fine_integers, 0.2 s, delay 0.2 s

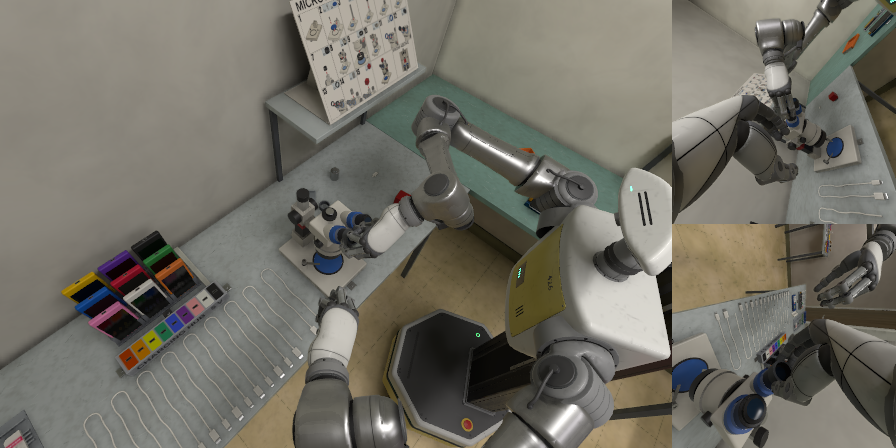R 560 74 321, 69 -25 -68, 19 97 -16, 29, tips 15 28 134, 26 73 135, 6 73 135, -11 46 60. L 545 280 340, 38 -40 -83, 6 91 -41, 48, tips 13 -19 134, 25 -83 135, 7 -83 135, -11 -44 71. Base. Camera 501 491 995, 13 -54 -83, -94 -34 7
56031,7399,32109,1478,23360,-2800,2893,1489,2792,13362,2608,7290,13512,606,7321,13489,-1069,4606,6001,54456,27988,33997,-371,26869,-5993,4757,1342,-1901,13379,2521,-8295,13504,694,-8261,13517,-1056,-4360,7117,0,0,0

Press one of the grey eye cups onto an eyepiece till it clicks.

56431,7075,31639,1537,23450,-2903,1373,1841,6202,12051,2352,5538,12988,557,5566,12838,-1069,4610,5993,54800,27889,33899,-375,26896,-5964,4744,1312,-1833,13380,2519,-8301,13502,688,-8182,13511,-1054,-4360,7128,28,1,-3
